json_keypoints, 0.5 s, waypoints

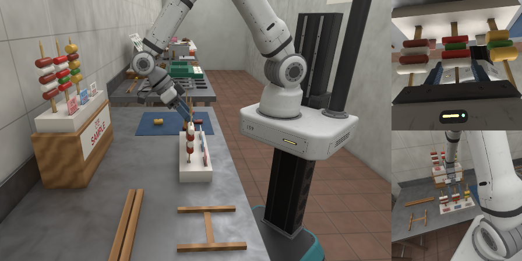R 371 -149 156, -49 40 -78, -63 -77 0, 61. Base. Camera 908 454 451, -63 -67 -39, -73 68 1
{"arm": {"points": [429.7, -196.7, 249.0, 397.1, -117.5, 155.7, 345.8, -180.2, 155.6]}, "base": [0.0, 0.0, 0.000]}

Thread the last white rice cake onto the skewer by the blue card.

{"arm": {"points": [429.8, -196.7, 248.8, 401.9, -111.7, 155.5, 341.1, -186.0, 155.4]}, "base": [-0.1, 0.0, 0.000]}
